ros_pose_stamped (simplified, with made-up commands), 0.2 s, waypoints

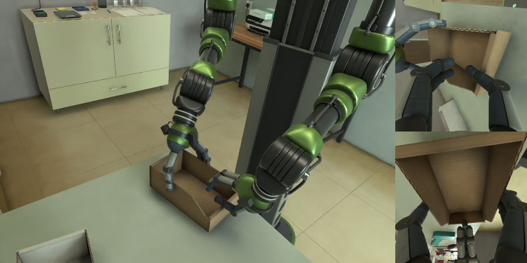R 417 -28 71, 1 24 -97, -100 5 0, 119, tips 0 -65 146, 12 71 146, -12 71 146. L 421 74 74, -2 -80 -60, 2 60 -80, 20, tips 0 17 144, 12 -20 147, -12 -20 147. Base. Camera 861 321 592, -67 -49 -56, -64 76 9
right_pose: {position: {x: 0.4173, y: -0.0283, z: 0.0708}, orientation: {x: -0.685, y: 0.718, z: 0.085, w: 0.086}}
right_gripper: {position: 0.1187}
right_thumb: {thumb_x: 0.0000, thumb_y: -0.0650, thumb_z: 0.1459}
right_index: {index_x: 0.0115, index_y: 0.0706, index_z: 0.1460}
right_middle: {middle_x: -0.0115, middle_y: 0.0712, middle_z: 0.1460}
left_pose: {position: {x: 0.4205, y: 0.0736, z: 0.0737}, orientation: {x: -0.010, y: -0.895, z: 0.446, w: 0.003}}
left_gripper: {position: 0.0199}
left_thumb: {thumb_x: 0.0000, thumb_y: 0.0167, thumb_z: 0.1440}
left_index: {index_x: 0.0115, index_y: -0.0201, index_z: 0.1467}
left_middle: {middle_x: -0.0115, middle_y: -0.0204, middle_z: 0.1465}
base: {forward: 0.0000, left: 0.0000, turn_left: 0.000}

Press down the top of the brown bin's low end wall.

right_pose: {position: {x: 0.4173, y: -0.0282, z: 0.0705}, orientation: {x: -0.685, y: 0.718, z: 0.086, w: 0.086}}
right_gripper: {position: 0.1042}
right_thumb: {thumb_x: 0.0000, thumb_y: -0.0352, thumb_z: 0.1488}
right_index: {index_x: 0.0115, index_y: 0.0436, index_z: 0.1510}
right_middle: {middle_x: -0.0115, middle_y: 0.0454, middle_z: 0.1509}
left_pose: {position: {x: 0.4195, y: 0.0727, z: 0.0622}, orientation: {x: -0.010, y: -0.895, z: 0.447, w: 0.005}}
left_gripper: {position: 0.0252}
left_thumb: {thumb_x: 0.0000, thumb_y: 0.0227, thumb_z: 0.1455}
left_index: {index_x: 0.0115, index_y: -0.0206, index_z: 0.1465}
left_middle: {middle_x: -0.0115, middle_y: -0.0208, middle_z: 0.1463}
